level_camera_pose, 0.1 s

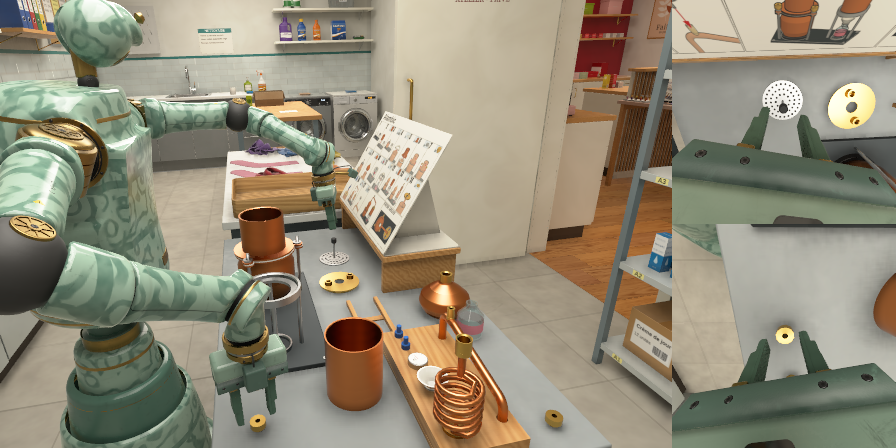R -148 541 551, 1 100 0, 90 0 43, 42. L -23 462 1195, 15 99 -1, -5 0 -100, 40. Base. Camera 582, -1 36 93, 100 3 0
R463635388501600500590500543042 L494615549515599499495500400040 B500500500

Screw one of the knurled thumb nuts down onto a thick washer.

R463636388499600500593500536042
